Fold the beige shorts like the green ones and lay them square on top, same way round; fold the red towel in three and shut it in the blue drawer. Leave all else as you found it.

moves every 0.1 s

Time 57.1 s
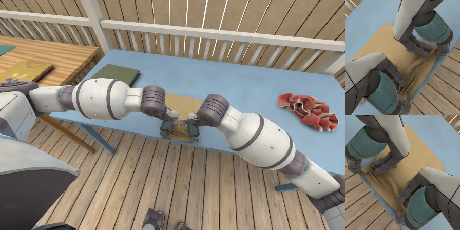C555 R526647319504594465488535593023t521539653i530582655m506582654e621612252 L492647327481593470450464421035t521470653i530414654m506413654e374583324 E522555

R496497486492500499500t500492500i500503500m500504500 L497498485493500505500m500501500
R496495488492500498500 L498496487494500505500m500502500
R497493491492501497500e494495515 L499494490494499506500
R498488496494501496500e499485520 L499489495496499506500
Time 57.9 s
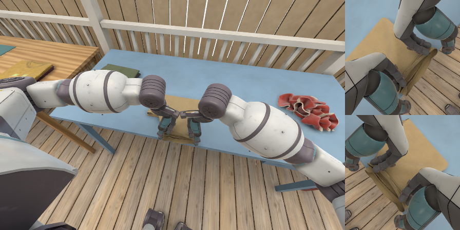C555 R526638314503588452488548587034t521531653i530585655m506586654e625602259 L490638322477588458452452427035t521470653i530415654m506414655e374580326 E522555

R503485504e500485515 L499486505500499505500
R502492503 L499493503500499504500
hold
Lm500501499
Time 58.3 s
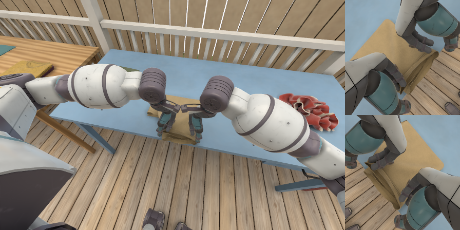C555 R527634315504587451489549586034t521531653i530585655m506586654e625598262 L490634323476587457453451427034t521470653i530415654m506415654e375579327 E522555

hold
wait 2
R501496507501502498500t500497500i500502500m500502500 L498497507502499502500t500502500i500498500m500499500
R503493515502502498500t500494500i500506500m500506500 L495494515503498502500t500505500i500495500m500495500
R506489525504503499500t500491500i500509500m500509500 L490490526504498500500t500508500i500492500m500490500
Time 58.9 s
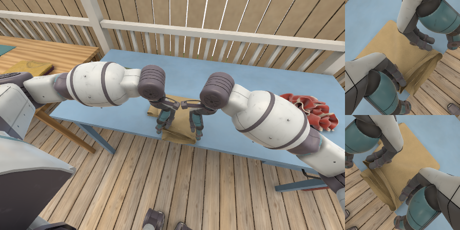C555 R528632319504588453491548587041t521527653i530589655m506589654e625597264 L488632327476588459455452425041t521472653i530411654m506411654e374578327 E522555

R508487531506503499500t500492500i500508500m500508500 L487488534505497499500t500509500i500492500m500489499
R509486537508504500500 L486486541507496497500m500492500
R510488541508504500500 L487488544507496497500i500497500m500498500e485482494
R511492542508504500500 L490492545507496496500
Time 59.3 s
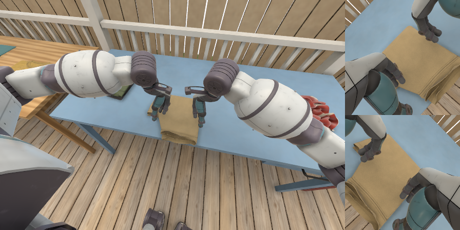C555 R532627335502592461496539592054t521521653i530595655m506595654e625594267 L483627344481592465457460419056t521480653i530405654m506403654e369571325 E522555

R510495543508504500500 L494495545507496496500m500502500
R510500544508504500500e497495507 L498499545507496497500
R508502544508503500500e496495508 L500502545507497497500
R507505544508503500500e494498509 L502505545507497497500
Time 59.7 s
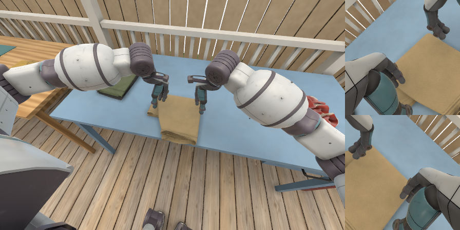C555 R536627353500596471500529596054t521521653i530595655m506596654e623591271 L483627363487595473459470414055t521480653i530404654m506404654e367569325 E522555

R505508544508504500500e491501509 L503508545507497497500
R504511544507504500500e489503510 L504511546507496497500
R503513544507503500500e487503510 L505513546507496497500
R502517541507503500500e487505509 L506517543507497497500
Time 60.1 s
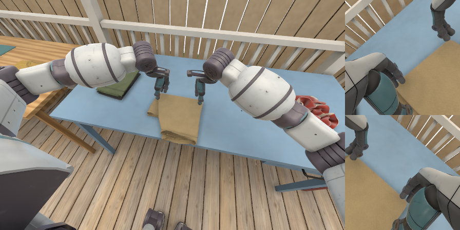C555 R537632371499598479505521598054t521521653i530595655m506596654e618592276 L485632382492598480463479410055t521480653i530404654m506404654e371572327 E522555

R501516537507503500500 L506516539507497497500
R501515528506502500500 L505515530505498498500
R500511520505501500500 L505510521504498499500
R500506510 L503506510
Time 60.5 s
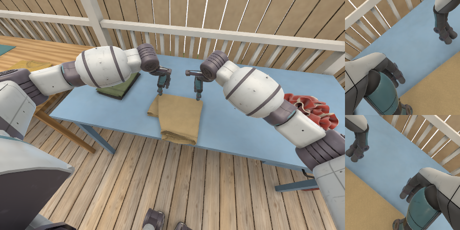C555 R538637382499599486508514599054t521521653i530595655m506596654e613593279 L487637393495599486465485407055t521480653i530404654m506404654e375576328 E522555

hold
R500500500
hold
R500499500 L500499500
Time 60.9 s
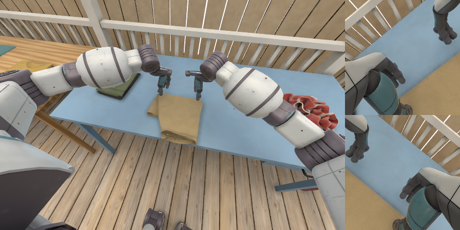C555 R538637383499599486508514599054t521521653i530595655m506596654e613594279 L487637394495599487466486407055t521480653i530404654m506404654e376577329 E522555

R500492501e492507496 L501492502501500499500e501503496
R501481502501500500500e482509492 L501481502e504506491
R501471501e476505489 L501470502e507504488
R501467500501500499500e475498489 L500467501501500500500e509500487
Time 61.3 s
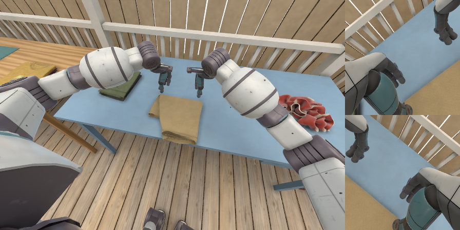C555 R539634387499599488508512599054t521521653i530595655m506596654e609603279 L489634398496599488465487407055t521480653i530404654m506404654e378585329 E522555

R500470500e475494490 L500470500e509498487
R500477500e476492490 L500477500e509496487
R499484499e476493488 L499483500e510497486
R499494498499500500500e475495485 L500492498499500501500e512500484
